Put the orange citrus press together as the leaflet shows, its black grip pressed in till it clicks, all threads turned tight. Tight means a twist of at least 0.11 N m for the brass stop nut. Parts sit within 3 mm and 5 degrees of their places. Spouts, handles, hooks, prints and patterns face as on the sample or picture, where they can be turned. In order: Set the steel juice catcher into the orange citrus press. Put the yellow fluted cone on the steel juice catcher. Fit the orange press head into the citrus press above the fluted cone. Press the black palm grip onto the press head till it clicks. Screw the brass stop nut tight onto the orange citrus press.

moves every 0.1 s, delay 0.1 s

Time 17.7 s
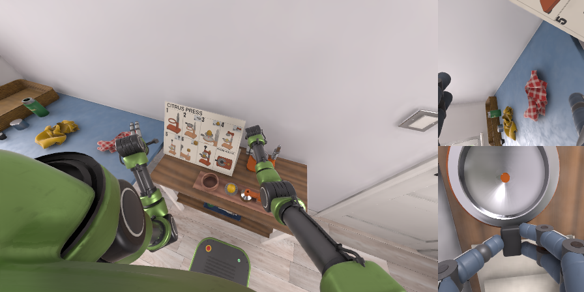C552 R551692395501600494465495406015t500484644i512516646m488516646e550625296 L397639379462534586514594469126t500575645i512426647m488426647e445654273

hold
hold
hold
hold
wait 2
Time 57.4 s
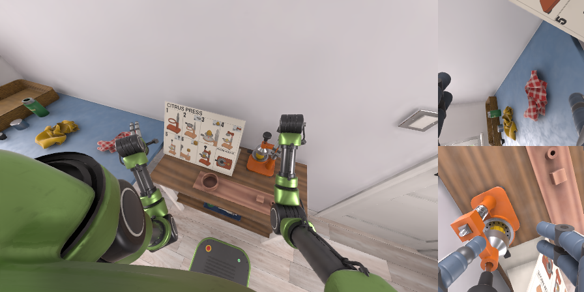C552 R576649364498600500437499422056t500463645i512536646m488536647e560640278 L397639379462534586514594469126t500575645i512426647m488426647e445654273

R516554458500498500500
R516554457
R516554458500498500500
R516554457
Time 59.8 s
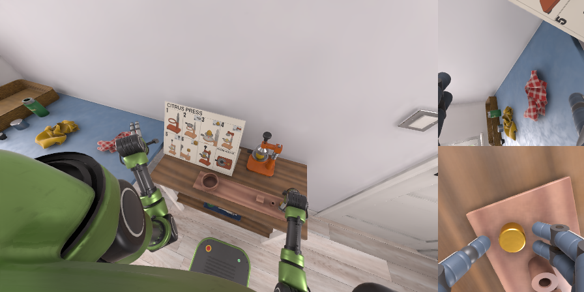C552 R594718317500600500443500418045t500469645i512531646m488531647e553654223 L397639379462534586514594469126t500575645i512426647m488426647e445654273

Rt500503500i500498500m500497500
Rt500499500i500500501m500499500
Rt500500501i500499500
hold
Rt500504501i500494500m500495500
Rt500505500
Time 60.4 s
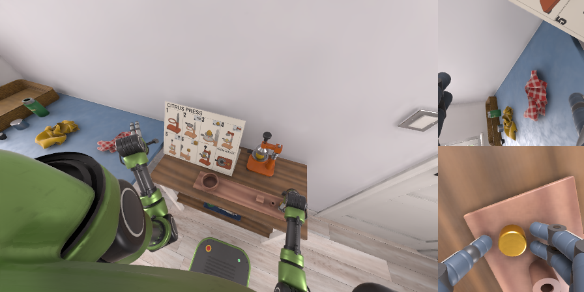C552 R594719317500600500443500418042t500470646i512529647m488528647e553654223 L397639379462534586514594469126t500575645i512426647m488426647e445654273

Rt500506500i500495500m500495500
Rt500506500i500494500m500495500
Rt500506500i500494500m500495500
Rt500506500m500495500
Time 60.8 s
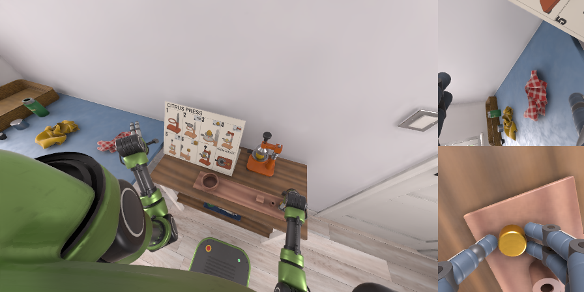C552 R594719317500600500443500418028t500477646i512522647m488522647e553654223 L397639379462534586514594469126t500575645i512426647m488426647e445654273

Rt500501500i500494500m500499500
Rt500504498i500498499m500497499
R500500499t500508497i500495498m500495498
Rt500512495i500493497m500492497
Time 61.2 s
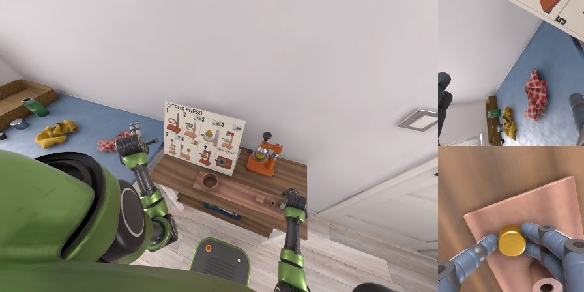C552 R594719317500600500443500418025t500478646i512520647m488521647e553654223 L397639379462534586514594469126t500575645i512426647m488426647e445654273

R500495499t500511496
R500486499
R500473501i500492497m500492497
R500459504t500509497
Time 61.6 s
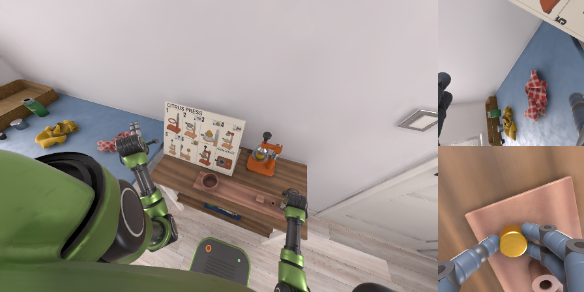C552 R594717317500600500443500418023t500480645i512520647m488521647e553654222 L397639379462534586514594469126t500575645i512426647m488426647e445654273

R499448508
R498442513
R497440519500499501500
R497439527499497501500
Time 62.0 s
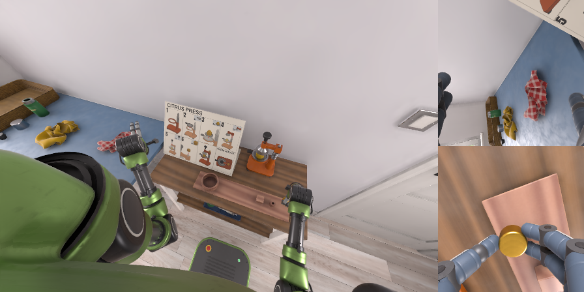C552 R594702320500600500443500418023t500480645i512520646m488521646e554655224 L397639379462534586514594469126t500575645i512426647m488426647e445654273

R496439534499496501500
R496441540499495501500
R495443543499495501500
R495444545499495501500
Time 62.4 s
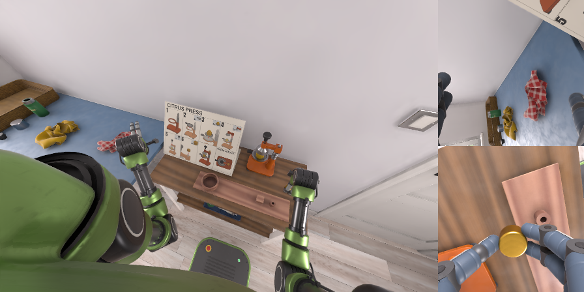C552 R593683331499600499446499416023t500480645i512520646m488521646e558654236 L397639379462534586514594469126t500575645i512426647m488426647e445654273

R494445546499495501500
R494445547499495500500
R494446547499495500500
R495446548499495501500
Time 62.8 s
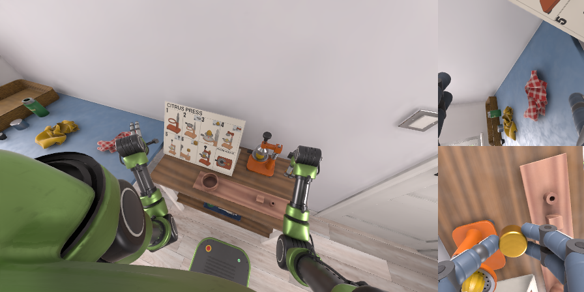C552 R591664348499600497451497413023t500480645i512520646m488521646e563648260 L397639379462534586514594469126t500575645i512426647m488426647e445654273

R494450551499496501500
R494457555500496501500
R493469559
R493481561
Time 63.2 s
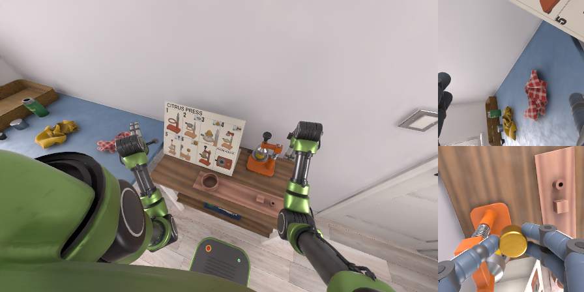C552 R589651363498600496455496411023t500480645i512520646m488521646e566641275 L397639379462534586514594469126t500575645i512426647m488426647e445654272

R494493554
R495502541
R497507524
R499506511
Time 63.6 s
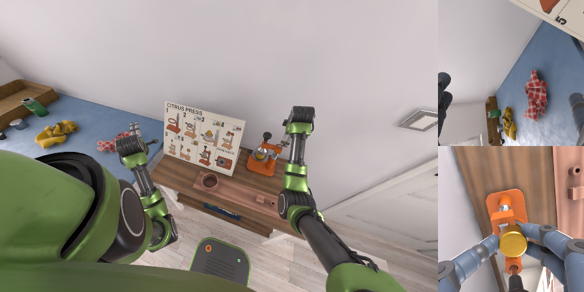C552 R587648379498600496456496410023t500480645i512520646m488521646e566631288 L397639379462534586514594469126t500575645i512426647m488426647e445654272

hold
hold
hold
hold
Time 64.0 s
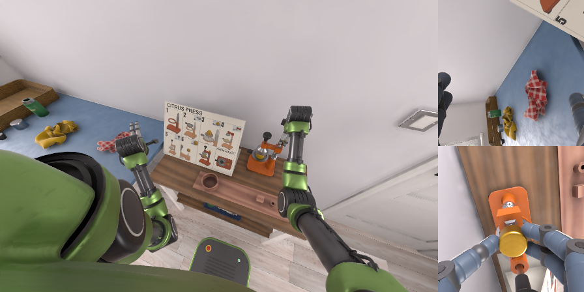C552 R587650382498600497456496410023t500480645i512520646m488521646e566630290 L397639379462534586514594469126t500575645i512426647m488426647e445654272

R501503499
R501507499499500499500
R501510499
R500510498
R500507498
